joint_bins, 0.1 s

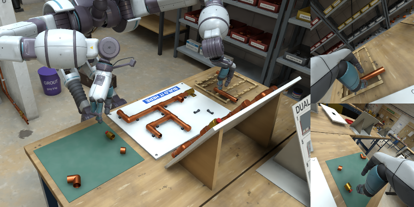R joints 145 59 -104 121 67 -105 117, 689 -328 923, 1 1 -100, 49 -87 0, 21, tips 21 29 153, 22 87 155, 8 54 93. L joints 152 38 -124 96 87 -101 143, 787 303 875, 0 0 -100, 5 -100 0, 14, tips 21 -34 153, 23 -82 155, 8 -55 93. Torso joints 273. Base. Camera 1481 -783 1607, -61 55 -57, 65 76 4

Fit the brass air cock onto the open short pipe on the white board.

128 123 126 125 135 123 144 45 128 128 128 128 128 128 128 128 128 128 128 128 128 128 128 128 31 128 128 128 128 128 128 128 128 128 128 128 128 128
